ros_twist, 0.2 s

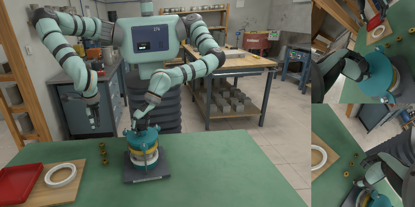R 410 -291 193, 33 0 -95, -94 2 -33, 44, tips 13 11 105, 20 67 105, 5 68 105. L 463 -110 176, 0 0 -100, -51 86 0, 24, tips 13 -20 104, 20 -58 105, 5 -57 105. Base. Camera 1092 -128 574, -90 11 -42, 15 99 -7

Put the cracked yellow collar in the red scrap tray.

right_twist: {linear: {x: 0.000, y: 0.000, z: 0.000}, angular: {x: 0.00, y: 0.00, z: 0.00}}
right_gripper: {position: 0.028}
right_thumb: {thumb_x: 0.000, thumb_y: 0.016, thumb_z: 0.000}
right_index: {index_x: 0.000, index_y: -0.043, index_z: 0.000}
right_middle: {middle_x: 0.000, middle_y: -0.028, middle_z: 0.000}
left_twist: {linear: {x: 0.000, y: -0.001, z: 0.016}, angular: {x: 0.00, y: 0.00, z: 0.00}}
left_gripper: {position: 0.009}
left_thumb: {thumb_x: -0.002, thumb_y: 0.008, thumb_z: 0.003}
left_index: {index_x: -0.001, index_y: -0.005, index_z: 0.000}
left_middle: {middle_x: -0.001, middle_y: -0.005, middle_z: 0.001}
cmd_vel: {linear: {x: 0.000, y: 0.000}, angular: {z: 0.00}}
